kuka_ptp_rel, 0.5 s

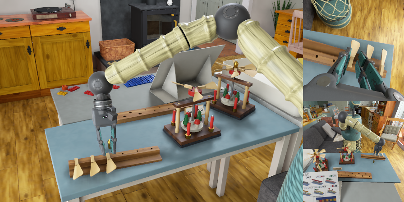R joints 122 17 43 86 -29 -67 -110, 770 -14 83, -29 20 -94, 57 82 0, 23. Torso joints 476. Base. Camera 126 570 705, 55 -71 -45, -79 -62 1

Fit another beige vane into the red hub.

PTP_REL {A1 -0.41, A2 -0.21, A3 -0.11, A4 -0.13, A5 -0.07, A6 0.34, A7 -0.05}
